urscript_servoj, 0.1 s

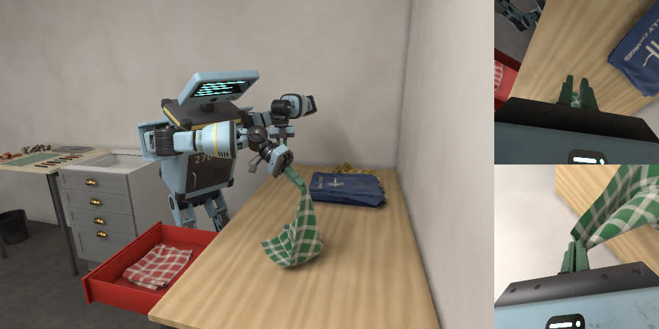R joints 123 17 -97 71 58 -53 -12, 748 -59 1109, 79 15 -59, -61 25 -75, 2. L joints 138 56 -94 129 111 -93 39, 361 224 1084, 1 0 -100, 56 83 0, 15. Torso joints 440. Base. Camera 1383 -716 1448, -78 56 -29, 60 80 -5
servoj([2.1482, 0.2908, -1.6912, 1.2329, 1.0091, -0.9313, -0.2040]) # right
rq_move(250) # right
servoj([2.4027, 0.9727, -1.6468, 2.2549, 1.9331, -1.6315, 0.6850]) # left
rq_move(220) # left
set_torso([0.440])
set_base([0.000, 0.000, 0.0000])

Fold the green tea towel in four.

servoj([2.1233, 0.2948, -1.7037, 1.2235, 0.9591, -0.9009, -0.1933]) # right
rq_move(255) # right
set_base([0.000, 0.000, -0.0002])
